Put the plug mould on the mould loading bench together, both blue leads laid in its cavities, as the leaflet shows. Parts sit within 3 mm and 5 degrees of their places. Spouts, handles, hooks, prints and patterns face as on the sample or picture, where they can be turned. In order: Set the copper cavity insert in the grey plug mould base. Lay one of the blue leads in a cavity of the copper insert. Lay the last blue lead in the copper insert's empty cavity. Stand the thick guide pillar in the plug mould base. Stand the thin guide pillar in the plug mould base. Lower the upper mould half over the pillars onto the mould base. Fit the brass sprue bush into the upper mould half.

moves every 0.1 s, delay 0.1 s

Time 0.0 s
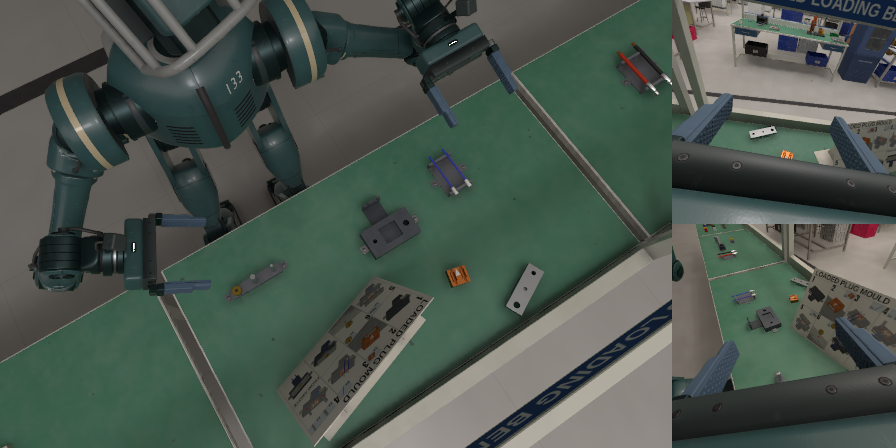C573 R455696295592537513521482404110e366739295 L572671353552521417415508448110e560727428

hold
R500497500 L500498500
R500491500e500491500 L500491500e500491500
R500483500e500483501 L500483500e500483500
R500477500e500477499 L500476500e501476500
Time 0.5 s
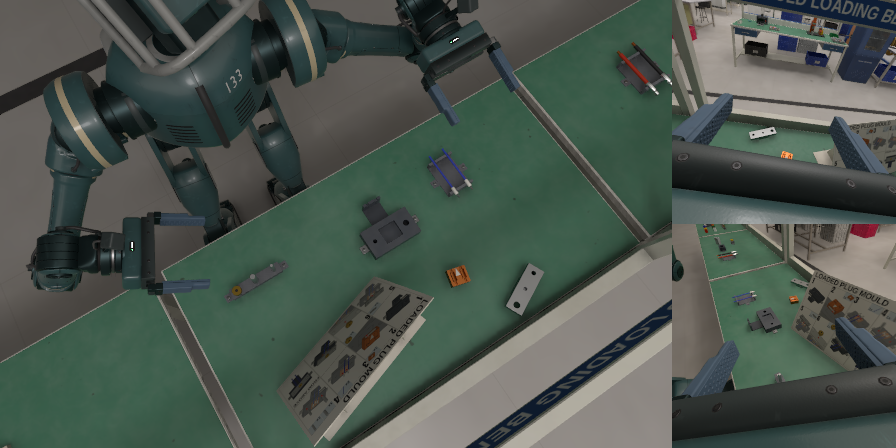C573 R455693295592537513521482404110e366738294 L572668353552521417415508448110e560725428

R500475500e501476497 L500475500e502473501
R500476500e501477498 L500476500e502475501
R500478500e500479500 L500478500e500478500
R500479500e500479500 L500479500e500480500
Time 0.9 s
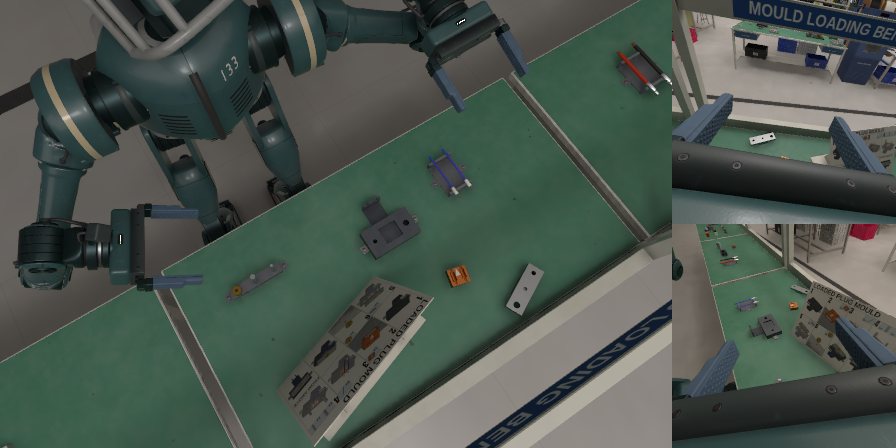C573 R455682295592537513521482404110e367728293 L572658353552521417415508448110e561714428

R500480500e500480501 L500481500e499481500
R500485500e498483504 L500485500e497486498
R500493500e498491505 L500492500e497494498
R500499500 L500499500
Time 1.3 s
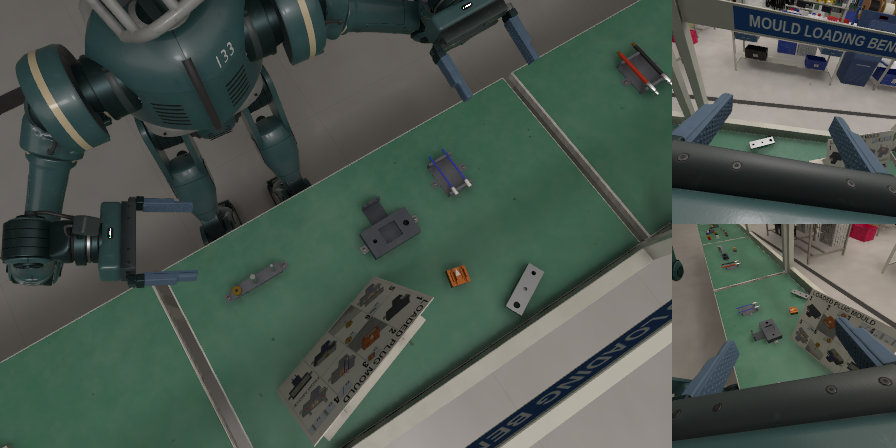C573 R455675295592537513521482404110e366719294 L572650353552521417415508448110e560706428

hold
hold
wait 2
B500501499
B499504498
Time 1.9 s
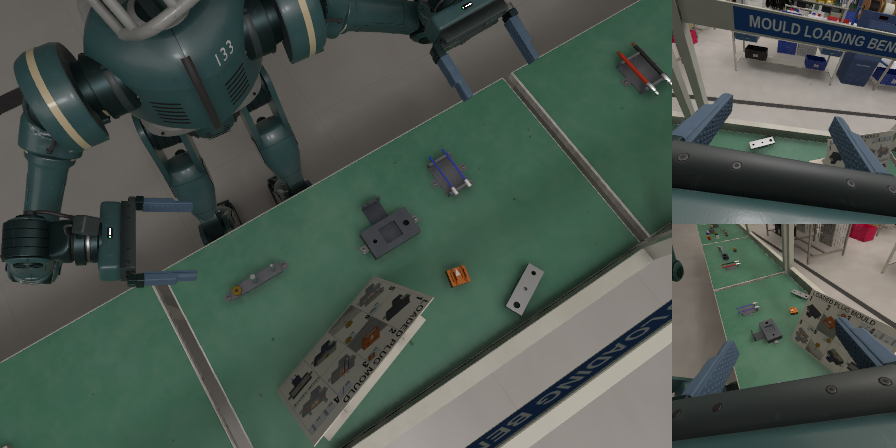C573 R455675295592537513521482404110e366719295 L572650353552521417415508448110e560706428

B498508496
B496511494
B496514491
B495517490
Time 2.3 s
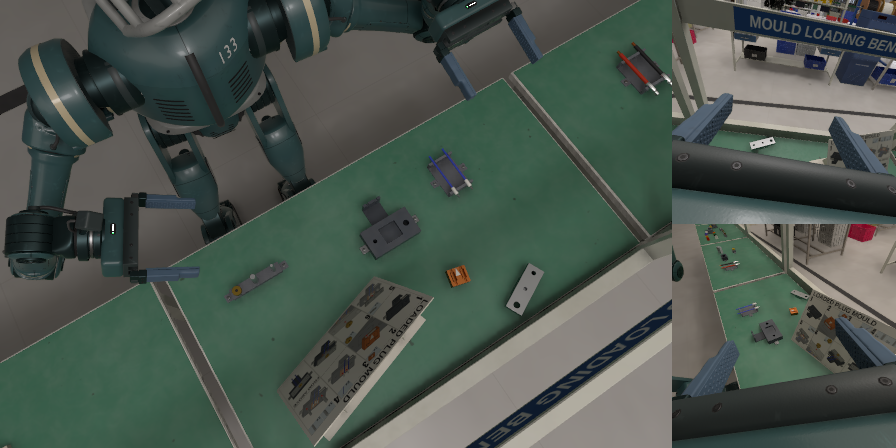C573 R456675297592537512520482404110e367719297 L574650353551521417414508449110e562706429

B494520488
B493522487
B493525485
B492528484
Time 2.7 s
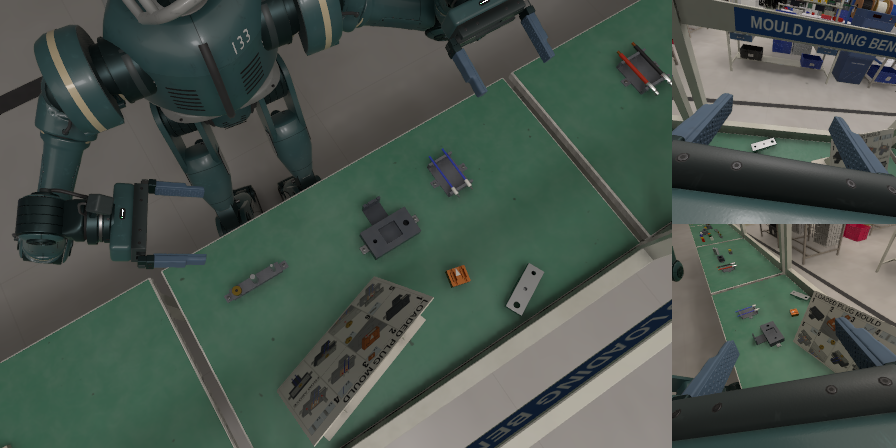C573 R459675302592537509516482403110e370719306 L579650355549521415413508452110e570706430

B491530482
B491532481
B491534480
B490536479
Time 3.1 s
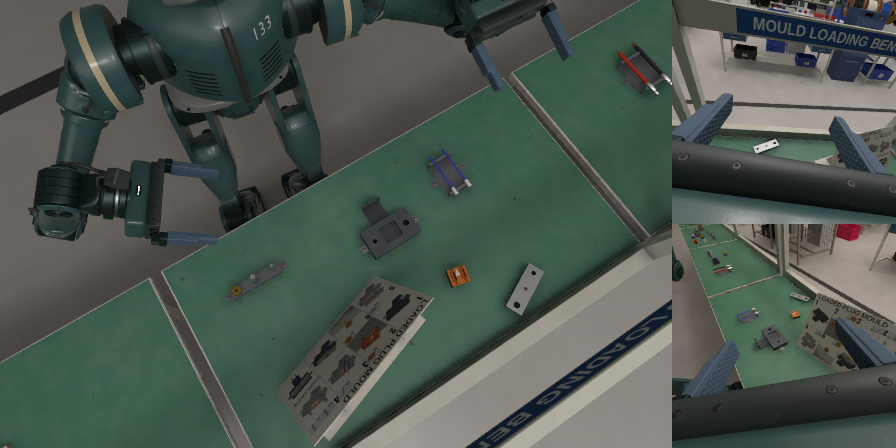C573 R464675310593537504511482402110e375719318 L586650356544521413410508457110e581706432

B489536478
B489537478
B489539477
B489540476
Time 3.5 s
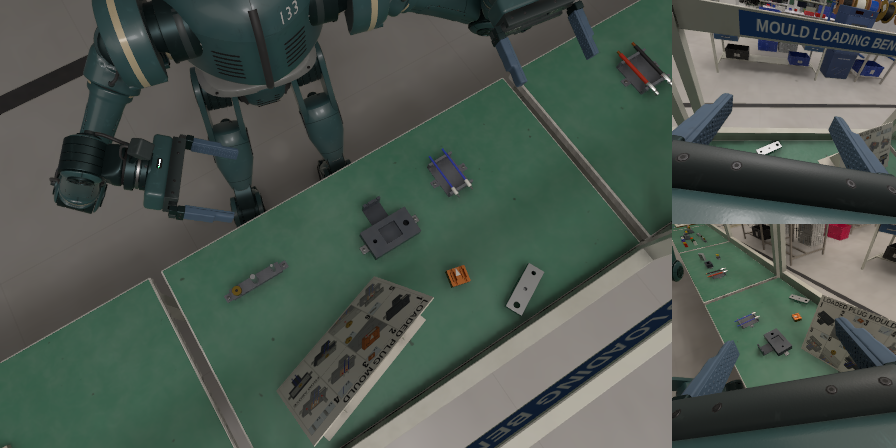C573 R470675320593537498505482402110e382719334 L595650358538521410408508463110e595706434

B489540476
B489540476
B488540476
B488539477
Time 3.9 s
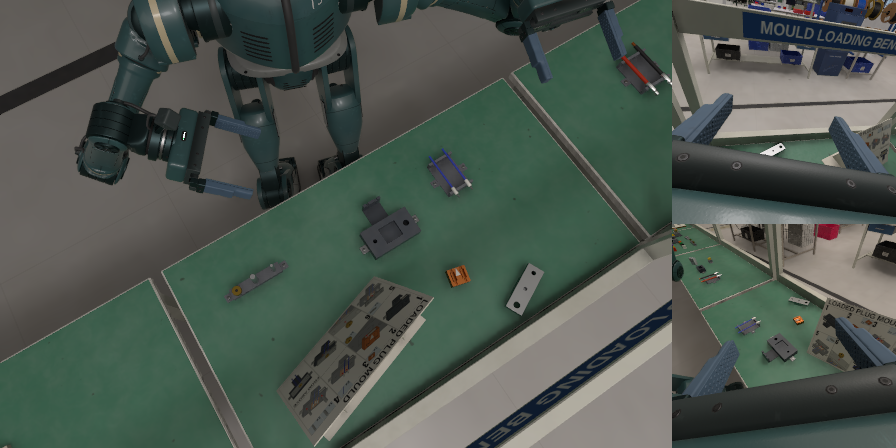C573 R478675330592537491498482402110e392719350 L606650358532521407405508469110e611706434

B489539477
B490538478
B490537478
B490535479
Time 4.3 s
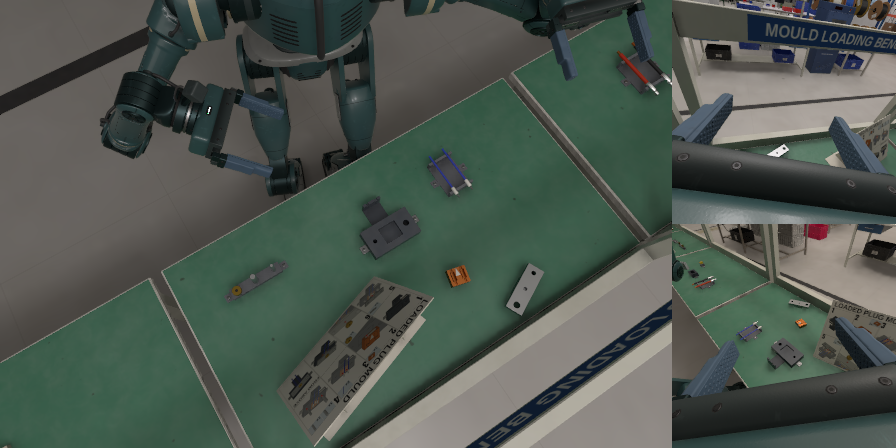C573 R487675339592537485491482402110e402719365 L616650358525521406403508476110e627706434

B490534480
B491532481
B491529483
B492527484
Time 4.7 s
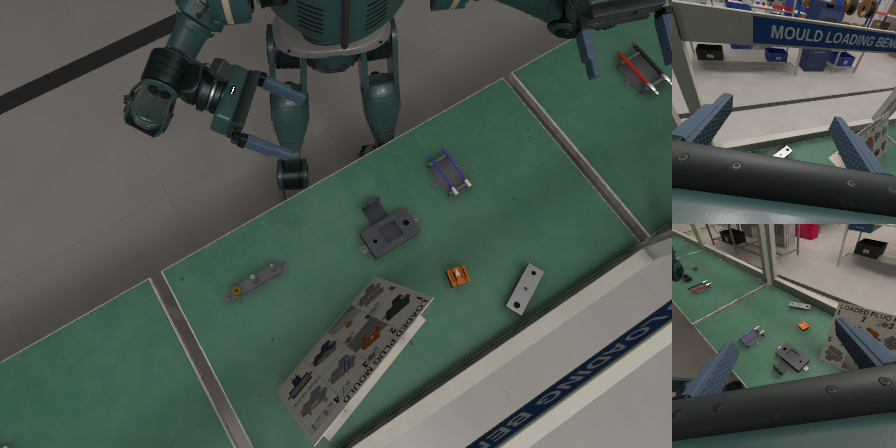C573 R495675346590537479485482403110e411719377 L625650358519521404402508482110e640706433

B493525485
B494522487
B494519489
B495517490
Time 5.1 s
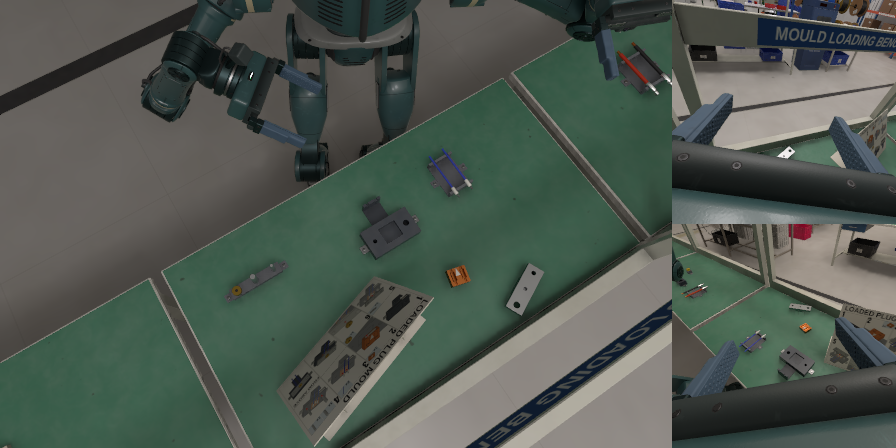C573 R501675351589537475481482403110e419719386 L631650357515521403401508486110e650706431

B496514492
B497510494
B498507496
B499504497
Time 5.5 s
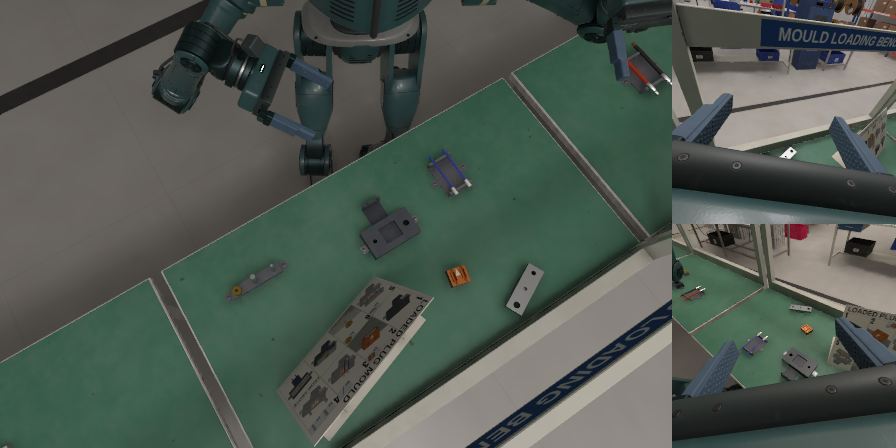C573 R505675354589537473478482404110e423719391 L635650357513521403401508489110e655706430

hold
hold
hold
R496506494502503501460 L495509495502499501460
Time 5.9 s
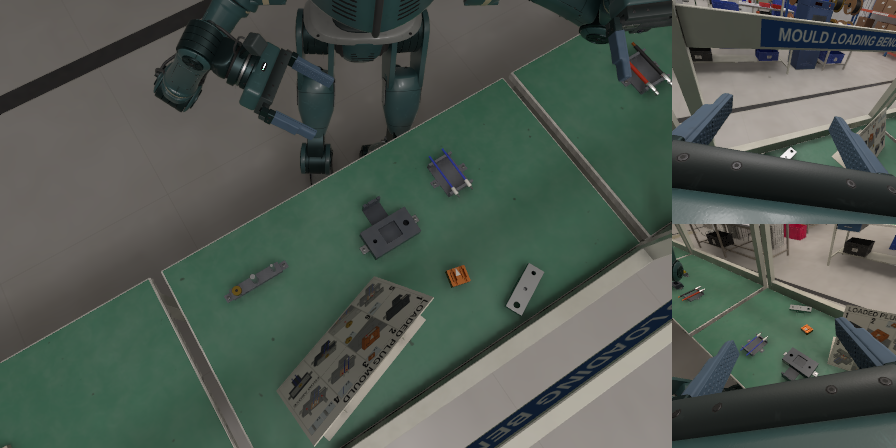C573 R505675354589537473478482404110e424719392 L635650356512521403401508489110e656706430

R492513488504507502460 L491520489505499501460
R488521481506510503460 L486531482508498502460
R485526476507513504460 L482538478510497503463
R483528474509514505460 L479542476510497503500
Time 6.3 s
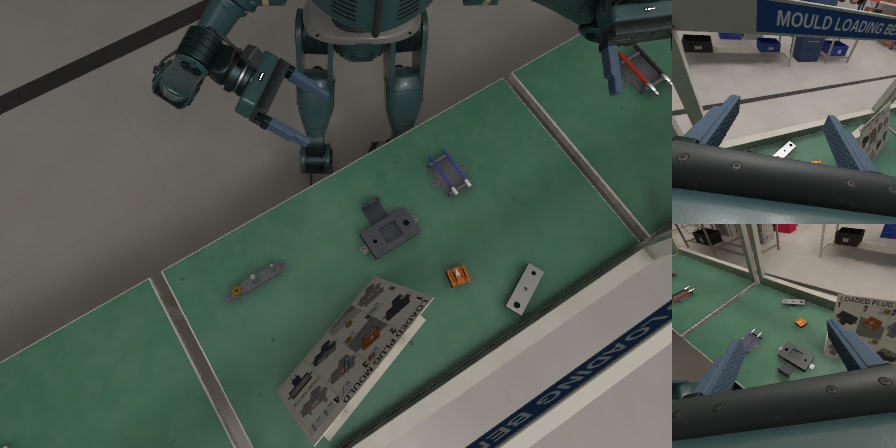C573 R502680350585541467470486406089e422719394 L632658352513528405401506488091e656706431

R482529474509514505460 L479543476510498503500
R482529474509515505460 L479543476510498503500
R482529474509515505500 L479543477511497503500e502486483
R482529474509515506500 L479543477511497503500e493503470
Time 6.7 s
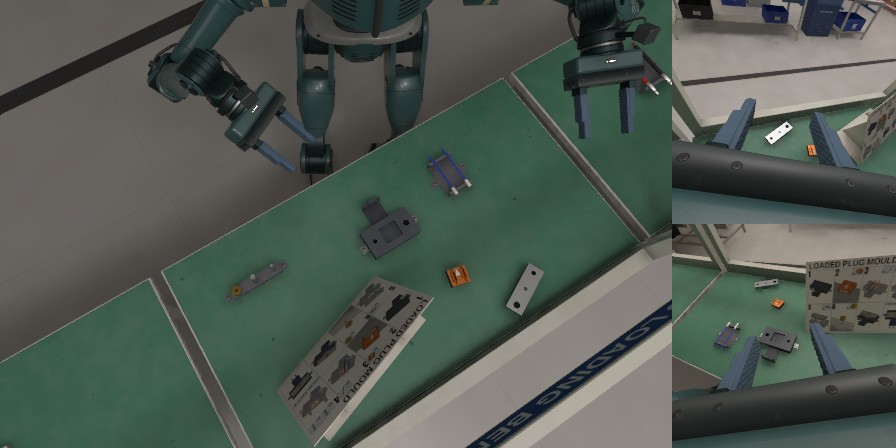C573 R495692338573552456451496413053e419719398 L623676341515542411401504485063e659699431

R482529474509515506500 L479542476511497503500
R482529474508515505500 L478544476511498503500
R482528475508515505500e504503497 L477543477511498503500
R482529476509515505500 L477543477511498503500
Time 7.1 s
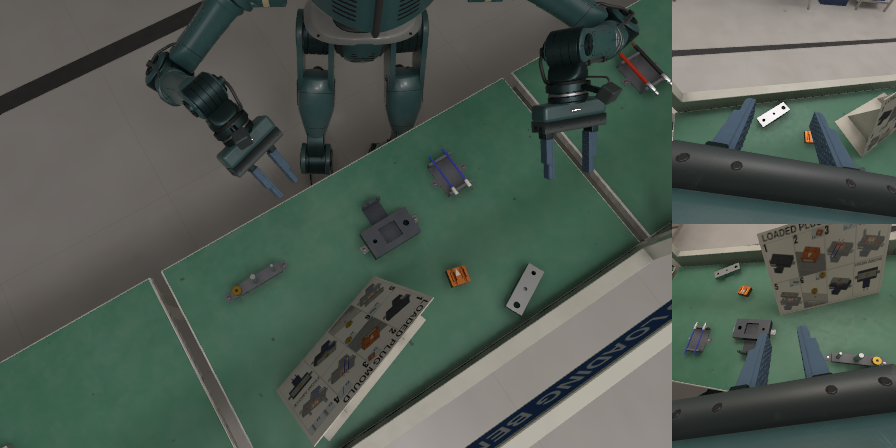C573 R488705327558563449433501425031e419719398 L615694331517557419402501481063e654704416

R482528476509515505500 L478543477510498502500
R482528476508515505500 L479542478510497502500
R482529476508514505500 L478542478510497503500
R481531476508514505500 L478542477510497503500e476511479
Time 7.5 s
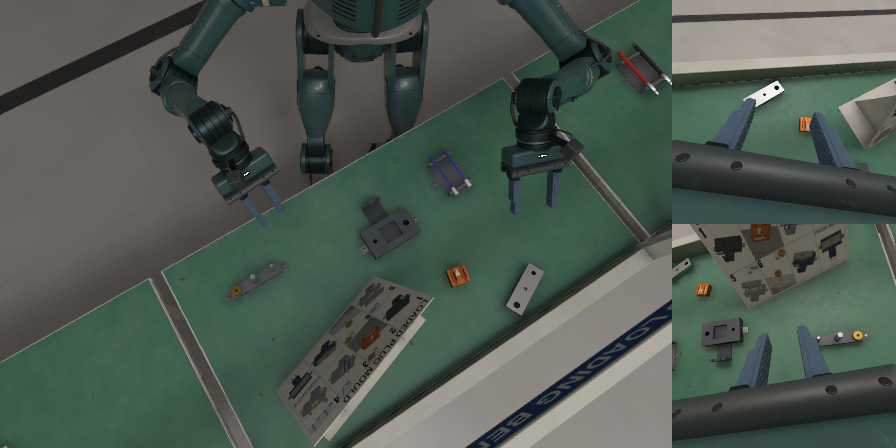C573 R480717316541574447418504443031e421719395 L606713321517569430403501477063e643712404

R481533476509515505500 L479543478511498503500e477508480
R482534476509515505500 L480542479510498503500e480503480
R482535477508515505500 L480542479510498503500e481501481
R483537479508514504500 L482542480509497503500e478503483
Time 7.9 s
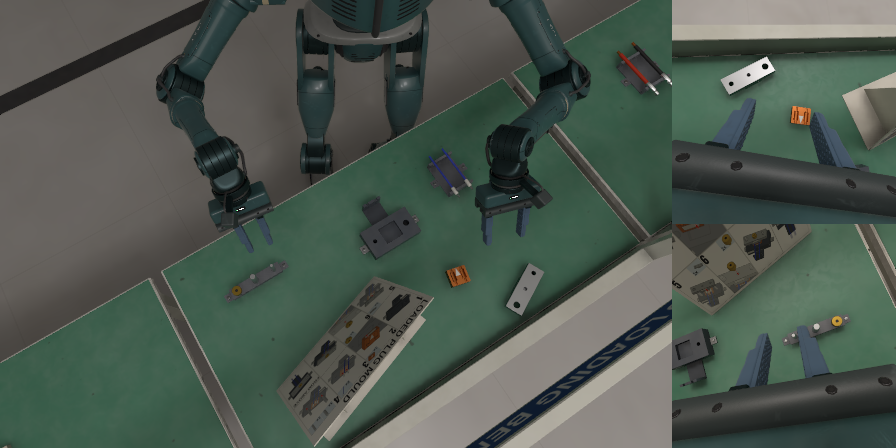C573 R472731305524583450408504462031e426720391 L597731311516580442404500473063e633716395

R484538482507512504500 L483541482508497503500
R488537485505510504500 L485541485507498502500
R491535489504508503500 L487540487506499502500
R494528494 L490538490504499502500e486502492
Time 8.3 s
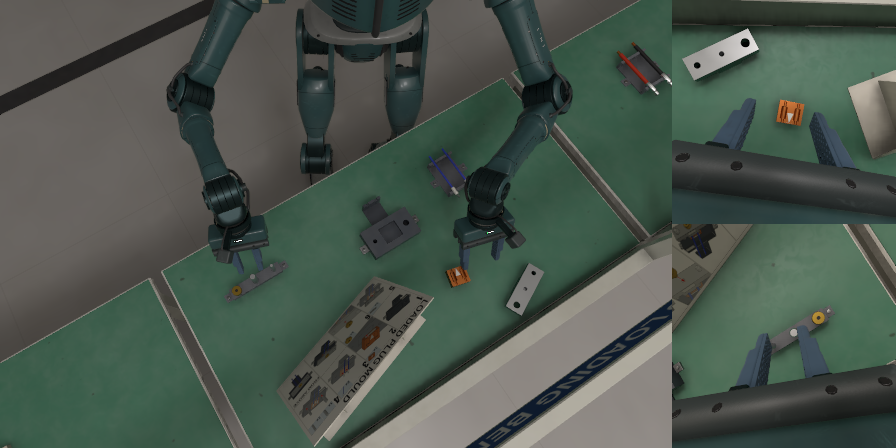C573 R466747297510589456402501480031e432721387 L589749303515588454405500469063e623718388

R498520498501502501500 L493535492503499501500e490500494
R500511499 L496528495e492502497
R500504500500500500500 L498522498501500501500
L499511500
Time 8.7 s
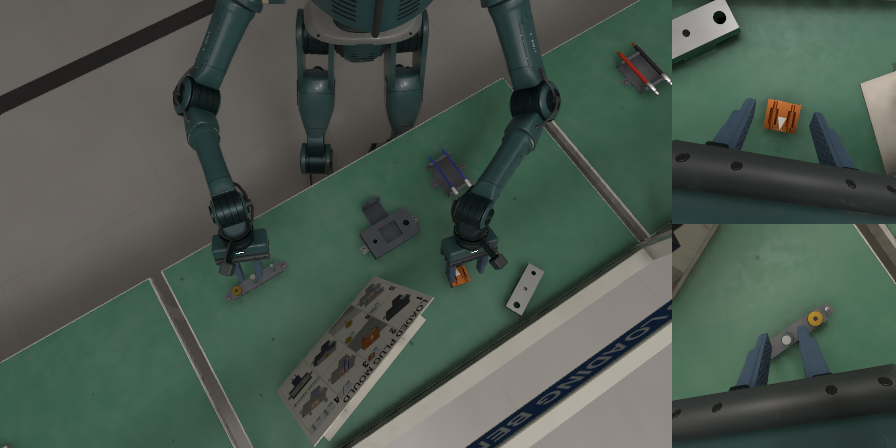C573 R465756295507590458401500484031e434722386 L586764299514590459405500468063e618719385

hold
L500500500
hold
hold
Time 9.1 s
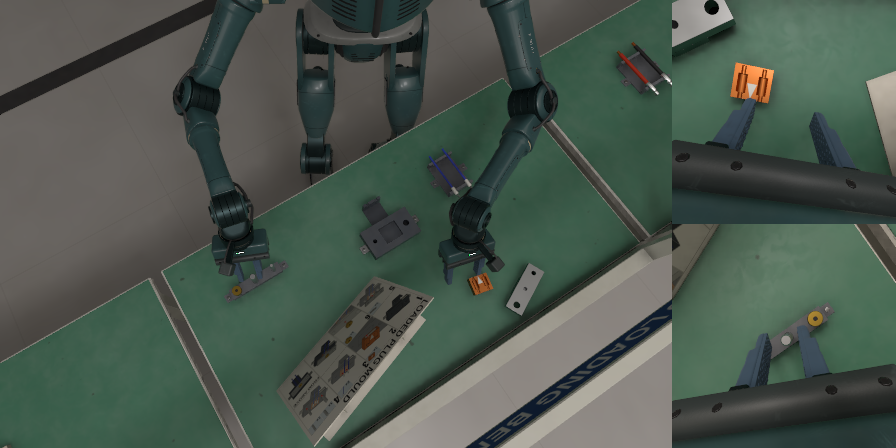C573 R465757295507590458401500484031e434722387 L586767299513590459405499468063e617720385

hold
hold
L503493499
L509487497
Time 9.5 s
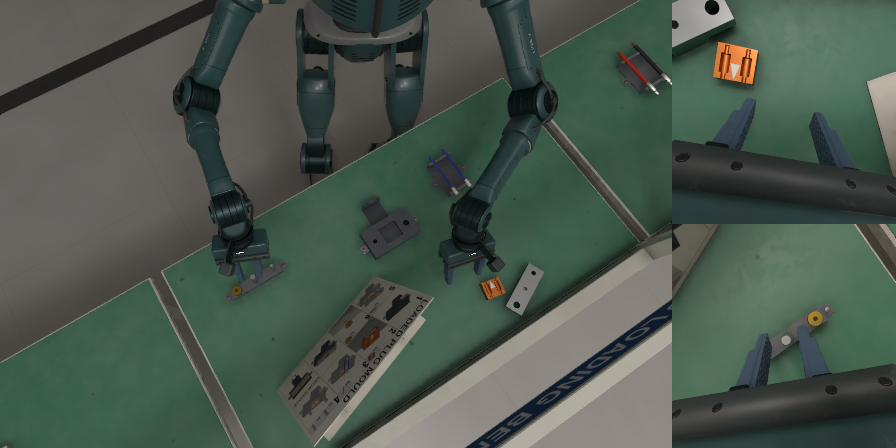C573 R465756295507590458401500484031e434722387 L586767299513590459405499468063e617720385

L520488493500499500500
L529495490500498500500
L533501488500498499500
L528506489
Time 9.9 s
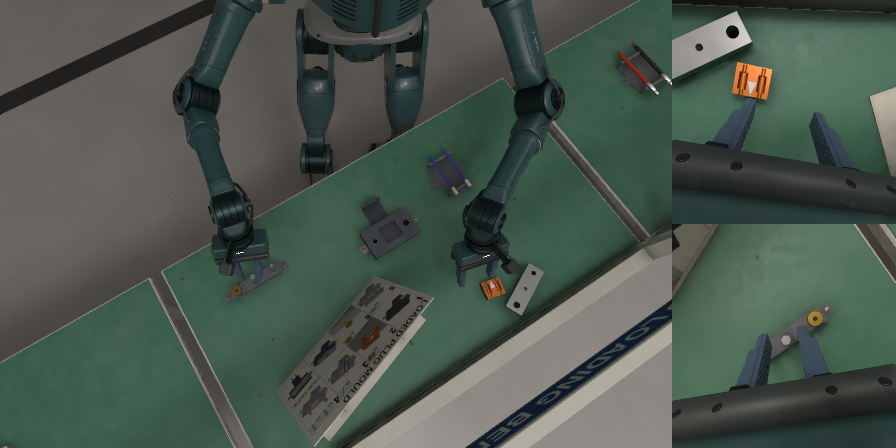C573 R465756295507590458401500484031e434722387 L594763296514590459406499467063e620717385

L519509493499499500500
L510510496499499500500
L503507499
hold
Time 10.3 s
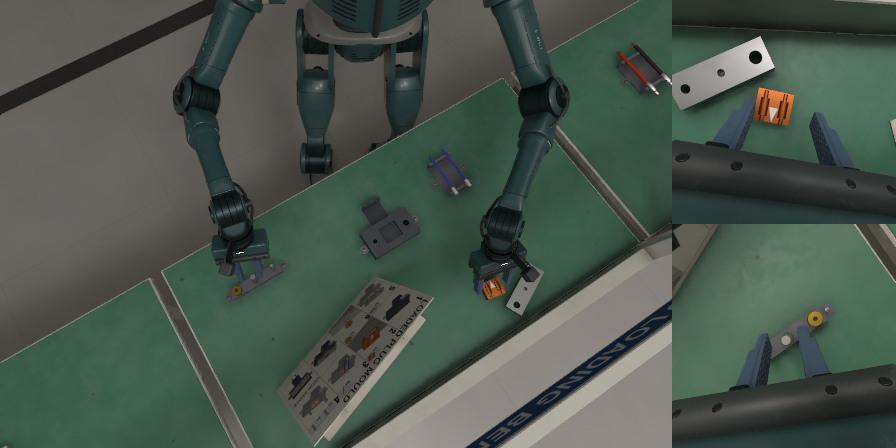C573 R465756295507590458401500484031e434722387 L602766293515590459406499465063e622716385

hold
hold
L506506498
L511511496
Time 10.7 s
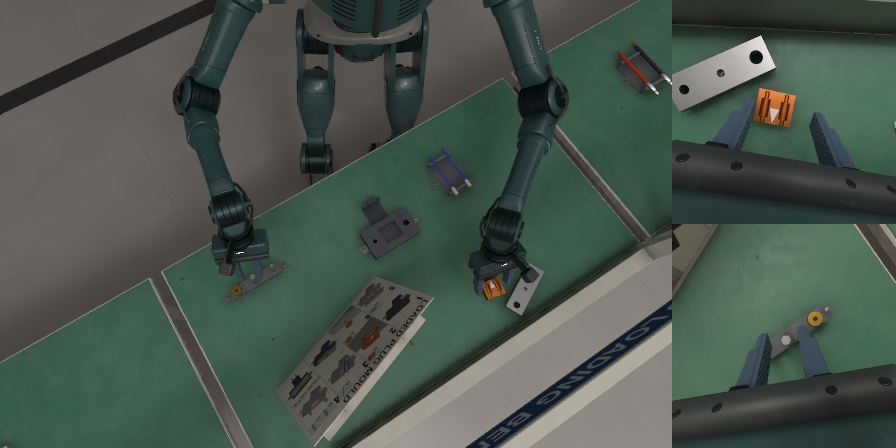C573 R465756295507590458401500484031e434722387 L603767293515590459406500465063e622717385

L509514497
L503514498
L500509500
hold
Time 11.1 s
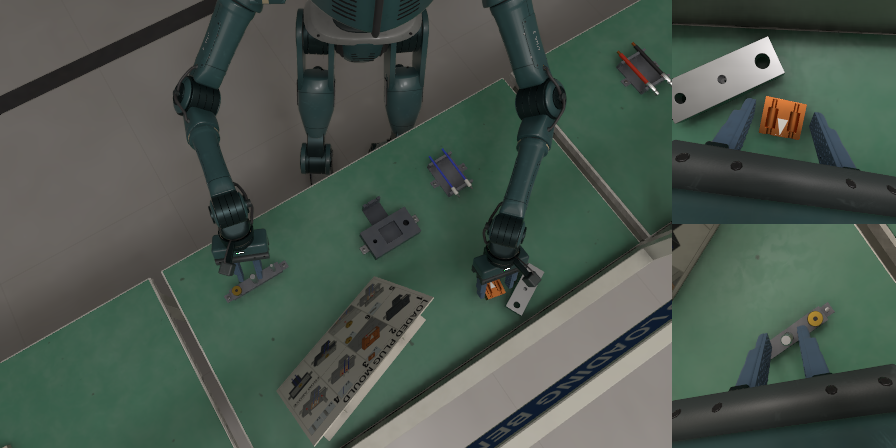C573 R465756295507590458401500484031e434722387 L606773292515590459406500465063e621717385

hold
L500500500500500500460
L500500500500500500460
L500500500500500500460
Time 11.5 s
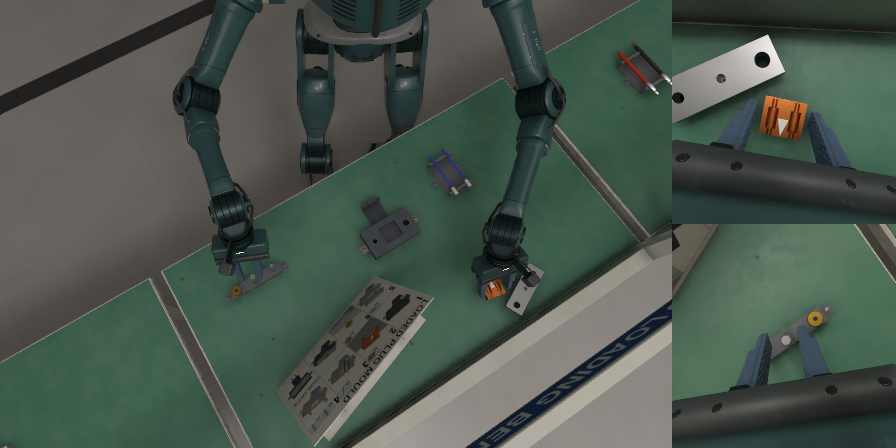C573 R465756295507590458401500484031e434722387 L606773292515590459406500465053e620718385

L500500500500500500460
L500500500500500500490
L500500500500500500490
L500500500500500500490
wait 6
L496491502
L490482505500499500500
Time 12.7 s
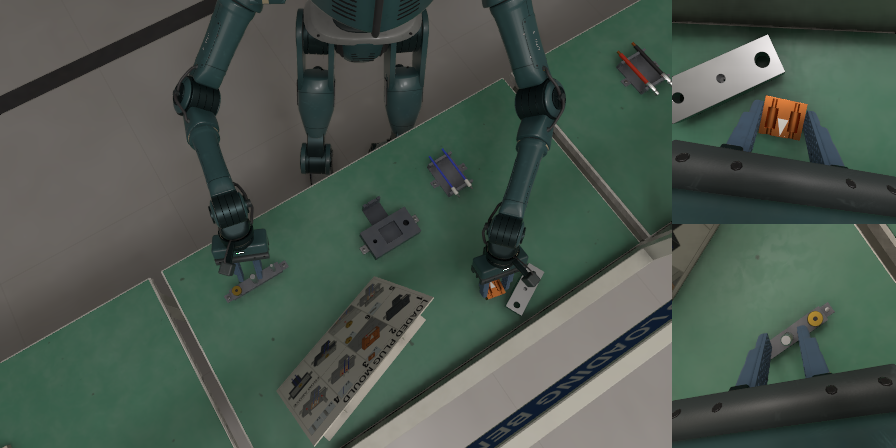C573 R465756295507590458401500484031e434722387 L606773292515590459406500465046e620718385

L477479512500497500500
L465482520500496500500
L457489525500496500500
L456493525500496500500e493504498
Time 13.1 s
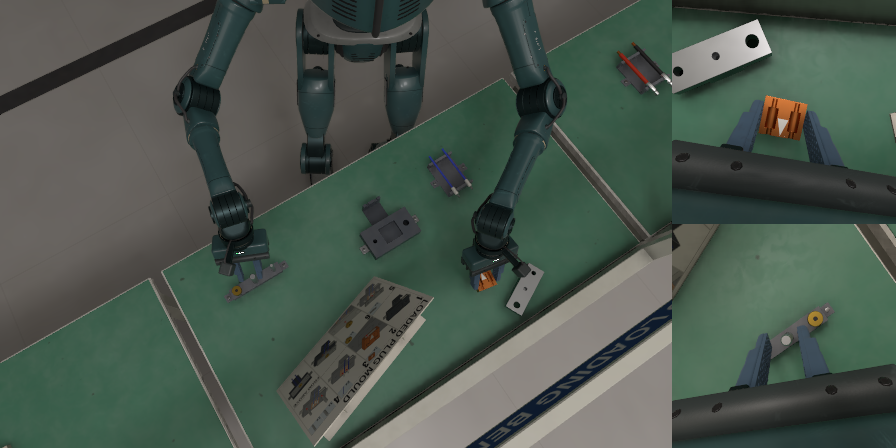C573 R465757295507590458401500484031e434722387 L596766297516590460407500462046e621718386

L455495526500496500500e493498494
L455494525500495500500e490496492
L456495525500495500500e487496490
L456495525500496500500e486492487
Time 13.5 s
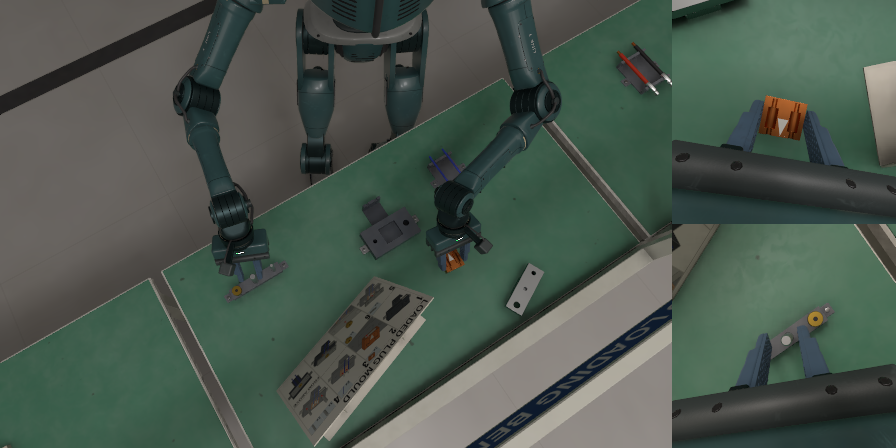C573 R465756295507590458401500484031e434722387 L577764308519590461410500456046e618719384

L456495526500496500500e485486483
L455494526500496501500e482482481
L458496525500496500500e478486483
L463499521500496500500e476489486
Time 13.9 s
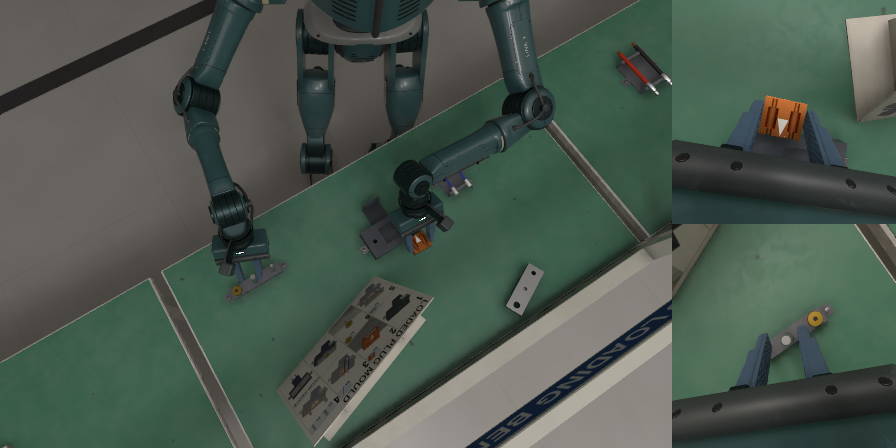C573 R465757295507590458401500484031e434723387 L558762318521590462413499451046e611714378

L474505515500497500500e481495492
L484509509e488500497
L494507504
hold
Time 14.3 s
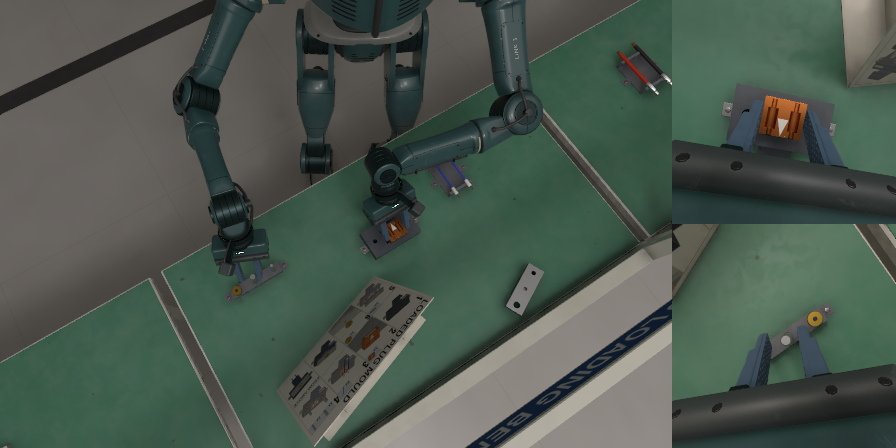C573 R465756295507590458401500484031e434722387 L546764325523590463415500447046e603711374

L500499500
hold
hold
L499501500
L499503501500499501500
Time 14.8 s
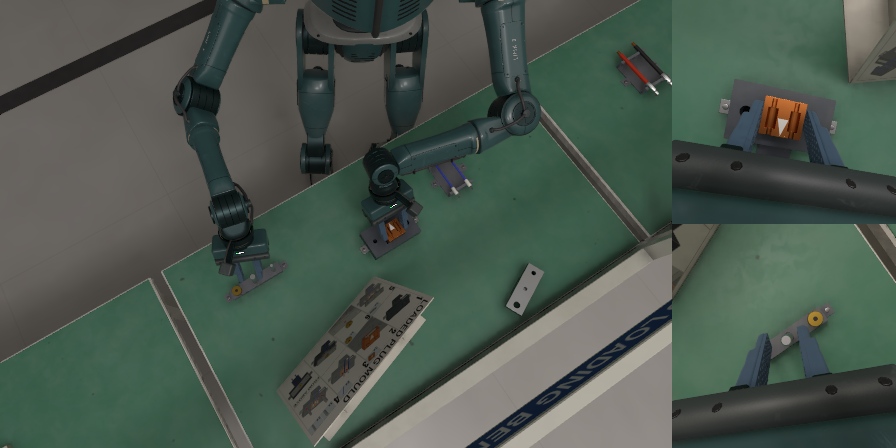C573 R465757295507590458401500484031e434723387 L546765325523590463415500447046e603712374

L499504502
L499504501
L499504501
L499504501
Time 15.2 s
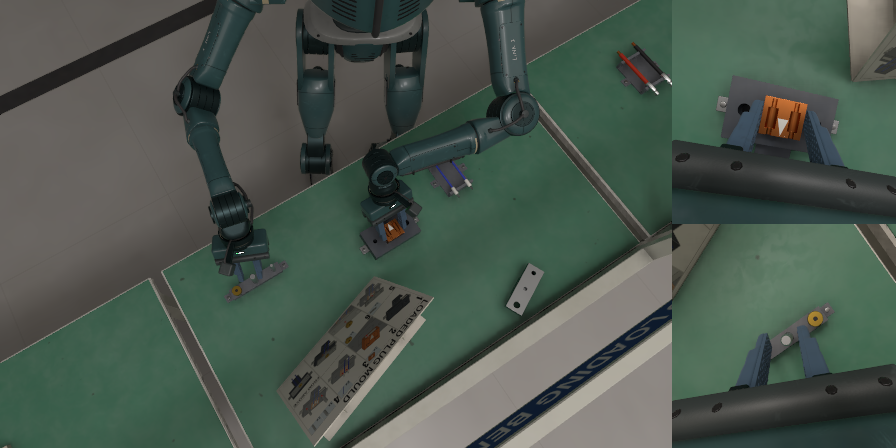C573 R465756295507590458401500484031e434723387 L545767326522590463416499446046e602713374

L500504500
L500504500
L500504500
L500504500
